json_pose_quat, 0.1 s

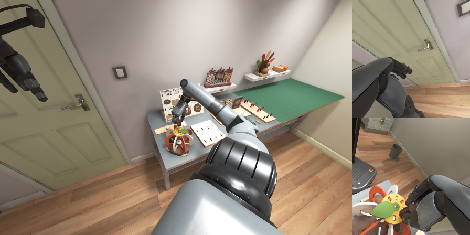R 406 -529 217, 1 -1 -100, 18 98 -1, 15, tips 17 30 123, 25 62 125, 6 62 124, -13 42 56. L 588 -79 572, 0 0 -100, -100 0 0, 96, tips 17 13 122, 29 -106 123, 6 -107 125, -18 -107 121. Camera 100 -69 726, 44 -62 -65, -81 -59 0
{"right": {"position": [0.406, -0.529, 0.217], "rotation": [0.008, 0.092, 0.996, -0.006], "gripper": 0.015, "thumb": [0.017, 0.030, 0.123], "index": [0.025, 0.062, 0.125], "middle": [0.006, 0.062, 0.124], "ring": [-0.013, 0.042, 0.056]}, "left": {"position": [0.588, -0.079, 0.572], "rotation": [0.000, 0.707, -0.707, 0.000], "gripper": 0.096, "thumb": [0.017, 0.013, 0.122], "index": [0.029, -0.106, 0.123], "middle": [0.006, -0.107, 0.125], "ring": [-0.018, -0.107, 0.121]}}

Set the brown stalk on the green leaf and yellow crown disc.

{"right": {"position": [0.397, -0.511, 0.211], "rotation": [0.005, 0.028, 1.000, -0.002], "gripper": 0.000, "thumb": [0.018, 0.043, 0.119], "index": [0.024, 0.055, 0.123], "middle": [0.006, 0.056, 0.122]}}
